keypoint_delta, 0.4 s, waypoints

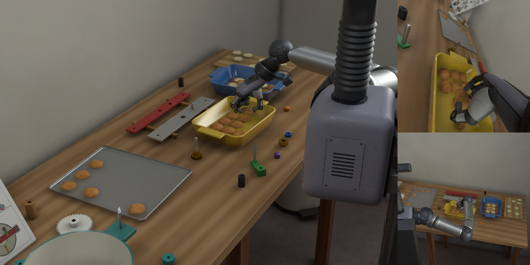R 115 761 1447, 0 100 0, -99 0 -16, 17, tips 13 18 91, 14 59 92, 6 37 57, -8 35 51. Base. Camera 822, -1 49 87, 100 3 0

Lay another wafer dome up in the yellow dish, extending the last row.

R499533501496500499505500501t500501500i500496498m500500500r500500500
